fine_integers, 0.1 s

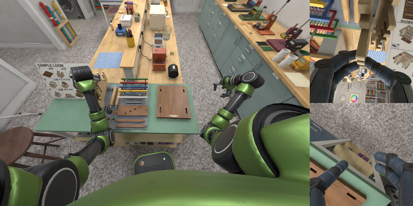R 478 -554 175, 14 -11 -98, -86 -50 -6, 46, tips 0 -32 146, 12 31 147, -12 31 147. L 682 302 255, 63 -15 -76, 17 98 -5, 4, tips 0 11 143, 12 -10 146, -12 -10 146. Base. Camera 102 -13 779, 51 -9 -85, -17 -99 0
47765,-55436,17513,26848,-15540,2704,4646,0,-3241,14564,1152,3116,14663,-1151,3115,14663,68243,30213,25459,1850,24381,-1406,378,0,1074,14325,1151,-1026,14582,-1152,-1001,14572,0,0,0

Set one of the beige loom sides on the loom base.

47747,-55421,17524,26853,-15543,2703,4655,0,-3247,14559,1151,3126,14657,-1152,3125,14657,68157,25944,29790,1451,24328,-1506,0,0,-1655,12676,1152,1285,13330,-1151,1301,13399,17,-16,-4
